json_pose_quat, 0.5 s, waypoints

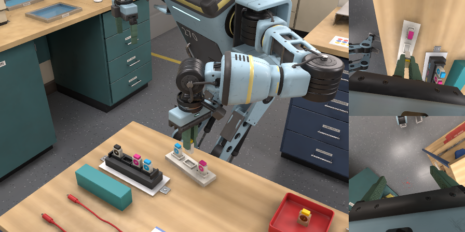R 343 -125 211, 0 0 -100, 0 100 0, 110. L 422 404 95, 0 0 -100, 99 16 0, 11. Camera 875 1045 724, -44 -70 -57, -85 53 0
{"right": {"position": [0.343, -0.125, 0.211], "rotation": [0.000, 0.000, 1.000, 0.000], "gripper": 0.110}, "left": {"position": [0.422, 0.404, 0.095], "rotation": [0.001, -0.647, -0.762, 0.002], "gripper": 0.011}}

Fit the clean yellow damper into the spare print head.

{"right": {"position": [0.343, -0.125, 0.210], "rotation": [0.000, 0.001, 1.000, 0.000]}, "left": {"position": [0.507, 0.358, 0.131], "rotation": [0.004, -0.599, -0.801, 0.003], "gripper": 0.000}}
